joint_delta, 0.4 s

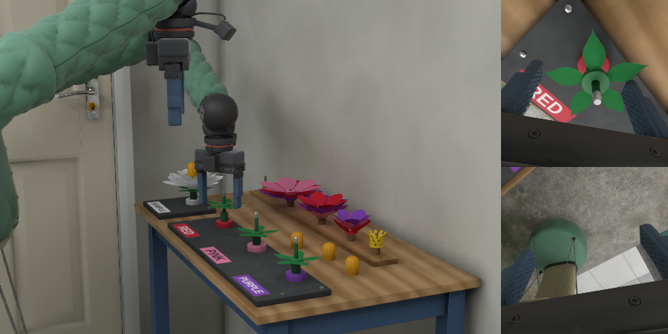R joints 115 72 -85 124 -67 108 -123, 547 -372 362, 0 0 -100, 0 -100 0, 110. L joints 110 47 -117 125 94 -72 130, 617 167 72, 0 0 -100, 83 -56 0, 84. Torso joints 542. Camera 612 -1720 565, 4 98 -21, 100 -4 -1

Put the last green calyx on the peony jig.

R500500500501500499500500 L492497493500483508507515
